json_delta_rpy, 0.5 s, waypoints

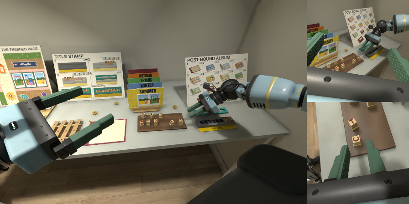R 499 -414 885, 30 69 -66, 91 -41 -1, 29. L 419 -11 1161, 38 -92 -7, -92 -37 -9, 110. Base. Camera 186 -39 1330, 68 -35 -64, -46 -89 0

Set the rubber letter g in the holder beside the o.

{"right": {"position": {"x": 67.9, "y": 153.9, "z": -17.1}, "rotation": {"roll": 0.9, "pitch": -0.2, "yaw": -5.2}}, "left": {"position": {"x": 0.1, "y": 0.1, "z": -0.1}}, "base": {"forward": 0.1, "left": -0.2, "turn_left": 0.0}}
